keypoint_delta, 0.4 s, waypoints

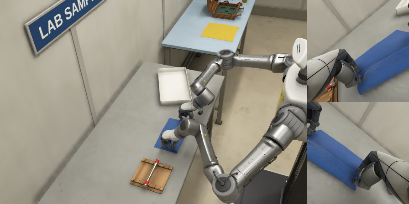R 129 1284 1291, 1 100 0, -92 1 39, 3, tips 16 37 134, 17 65 135, 7 47 76, -11 44 68. L 27 1283 1101, -1 100 0, 92 0 -39, 3, tips 16 -37 134, 17 -64 135, 7 -47 75, -11 -44 69. Base. Camera 1305, -3 66 75, 100 5 0

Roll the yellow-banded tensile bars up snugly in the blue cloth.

R507471494506500496493500502t499496500i499505501m500500502r500499504 L510471499505500497493500502t499504501i499495502m500500502r500500502 B500500500
